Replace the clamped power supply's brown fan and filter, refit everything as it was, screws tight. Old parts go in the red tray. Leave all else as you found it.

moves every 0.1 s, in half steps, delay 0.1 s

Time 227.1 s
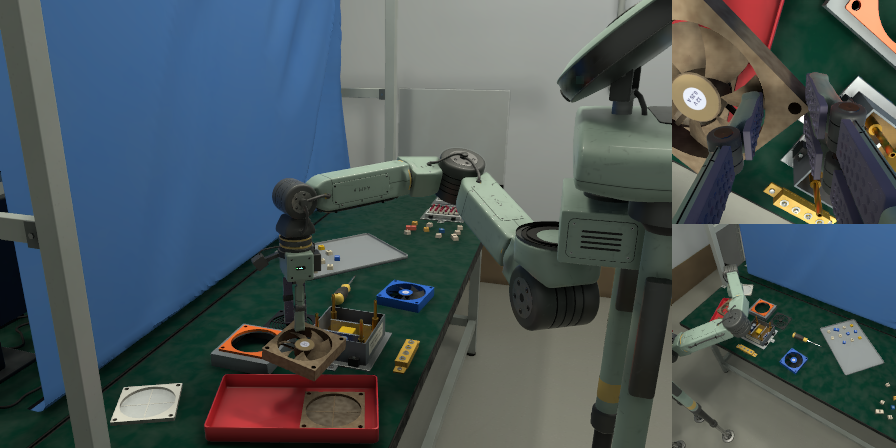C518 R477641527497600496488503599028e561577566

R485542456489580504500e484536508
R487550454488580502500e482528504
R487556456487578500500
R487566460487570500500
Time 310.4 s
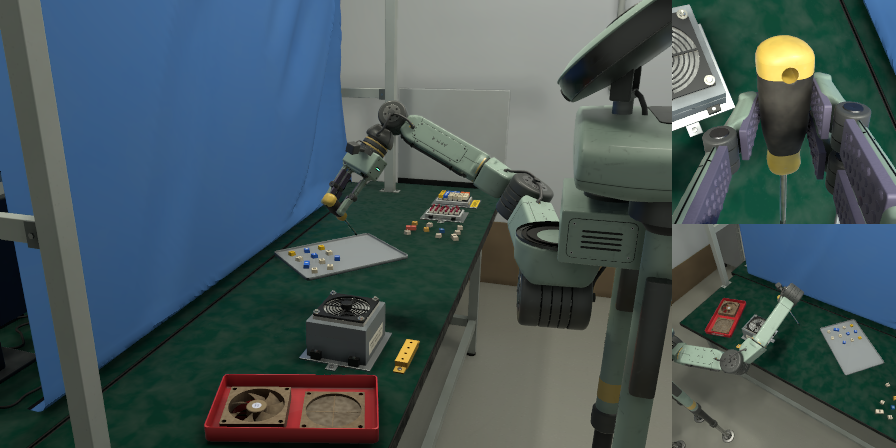C518 R498602601436570469437474573031e604599573

R496494436442516542500
R498504437442514540500
R499510441445510537500
R499516448450506534500
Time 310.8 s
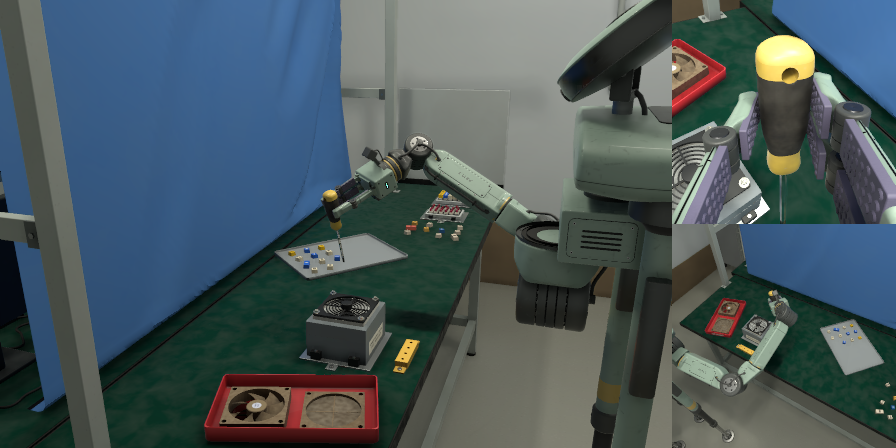C518 R498602588416532456451491587031e615624570

R499530465467502521500
R499540484484500509500
R500528494
hold
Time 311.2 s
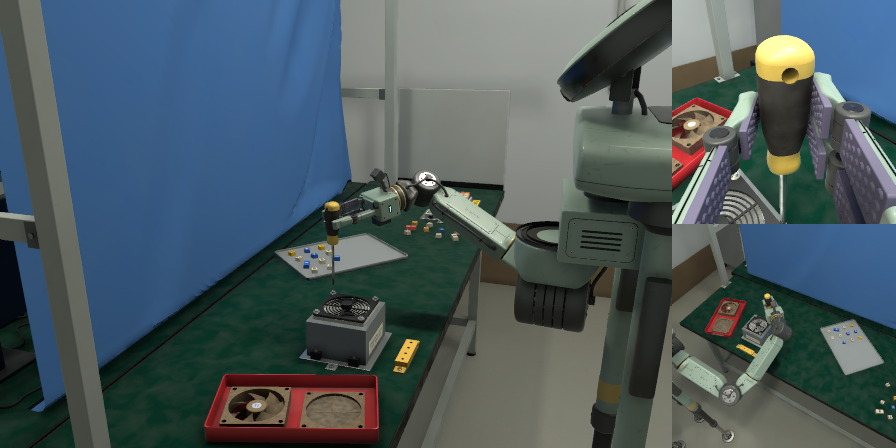C518 R498608583413516453452500588031e617639565

hold
hold
R498502501500500500508
R500506500
